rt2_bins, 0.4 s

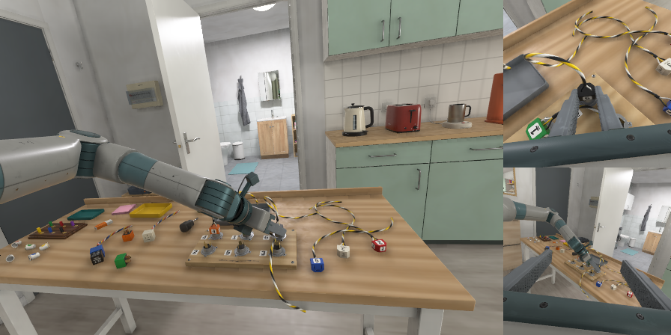R 517 -113 1164, 5 100 -7, 100 -5 0, 128. L 658 431 861, 71 14 -69, 18 -98 -1, 29. Camera 302 -32 1233, 52 81 -28, 82 -56 -12

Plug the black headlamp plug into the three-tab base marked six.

0 128 129 128 128 128 128 0 128 129 136 128 126 128 255
